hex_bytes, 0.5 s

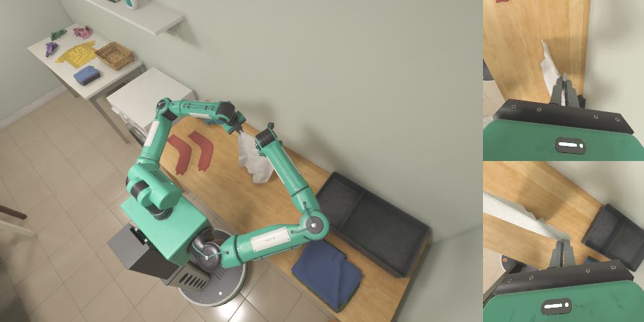R 82 940 619, 22 94 25, 98 -21 -3, 4. L -86 936 780, 22 95 24, 78 -32 54, 7. Base. Camera 1415, -7 84 53, 100 8 0

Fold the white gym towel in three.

8508527A67F480F7D1FEB8167F577F7CF81779BF50800800800
